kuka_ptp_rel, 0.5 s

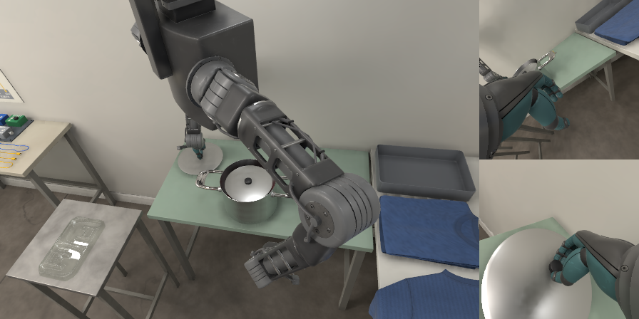R joints -38 36 -37 79 -9 -65 172, -47 -414 32, 0 1 -100, -44 -90 -1, 23, tips 15 28 124, 24 67 125, 7 65 124, -10 43 56. L joints -45 86 -30 113 -85 39 49, 36 392 217, 1 2 -100, 71 71 2, 47, tips 15 -16 124, 24 -78 125, 7 -78 125, -10 -41 66. Torso joints 687. Base. Camera 285 768 1171, -30 -64 -71, -85 52 -11

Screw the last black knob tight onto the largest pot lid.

R: PTP_REL {A1 -0.10, A2 -18.94, A3 39.71, A4 -5.34, A5 24.59, A6 -9.63, A7 0.33}
R: GRIP(8.2)
R: SET_thumb({thumb_x -0.8, thumb_y -5.5, thumb_z 2.3})
R: SET_index({index_x 0.4, index_y 3.5, index_z 1.6})
R: SET_middle({middle_x -0.5, middle_y 2.9, middle_z 1.0})
L: PTP_REL {A1 -0.06, A2 0.12, A3 0.02, A4 0.05, A5 0.10, A6 -0.08, A7 -0.03}
L: GRIP(46.9)
